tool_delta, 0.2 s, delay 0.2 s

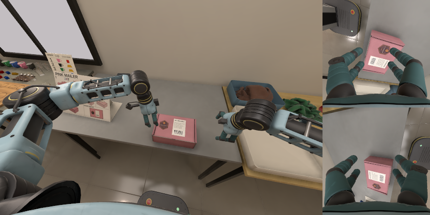R 279 451 270, 7 93 37, -17 37 -91, 81, tips 19 -49 131, 19 49 131, -19 49 131, -19 -48 131. L -44 459 331, 15 99 2, -10 -1 99, 58, tips 18 37 131, 19 -37 131, -19 -37 131, -19 37 131. Base. Camera 1481, 0 75 66, 100 0 0

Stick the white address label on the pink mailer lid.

R500500500500500500501t500500500i500500500m500500500r500500500 L529501478499497493499t500500500i500500499m500500499r500500500 B500500500
